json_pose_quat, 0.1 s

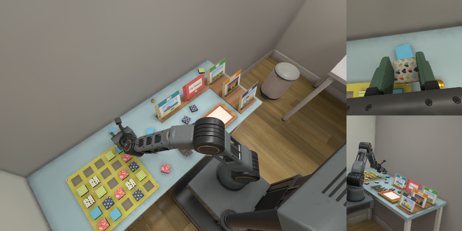R 581 298 82, 84 1 -55, 2 -100 1, 38. Base. Camera 143 387 920, 34 -37 -86, -68 -73 5
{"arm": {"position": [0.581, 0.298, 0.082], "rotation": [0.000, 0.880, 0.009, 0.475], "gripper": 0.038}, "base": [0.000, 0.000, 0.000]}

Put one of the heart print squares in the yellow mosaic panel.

{"arm": {"position": [0.566, 0.352, 0.082], "rotation": [-0.001, 0.880, 0.005, 0.475], "gripper": 0.033}}
